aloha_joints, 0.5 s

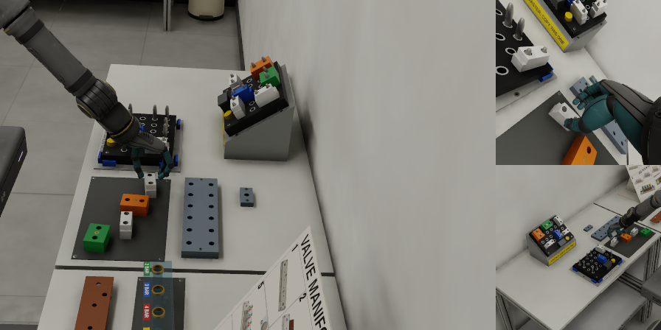R joints 14 12 9 126 49 10 -62, 483 -7 49, 0 0 -100, 99 15 0, 29, tips 12 19 105, 18 60 106, 4 60 105. Torso joints 525. Base. Camera 568 -1222 880, 8 83 -55, 100 -5 8
[0.253, 0.215, 0.149, 2.192, 0.858, 0.168, -1.074, 0.36, 0.012, 0.019, 0.105, 0.018, 0.060, 0.106, 0.004, 0.060, 0.105, 0.525, 0.000, 0.000, 0.000]

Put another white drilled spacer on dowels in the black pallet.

[0.401, 0.274, 0.306, 2.202, 1.017, 0.100, -1.265, 0.36, 0.012, 0.018, 0.105, 0.018, 0.060, 0.106, 0.004, 0.060, 0.105, 0.525, 0.000, 0.000, -0.001]
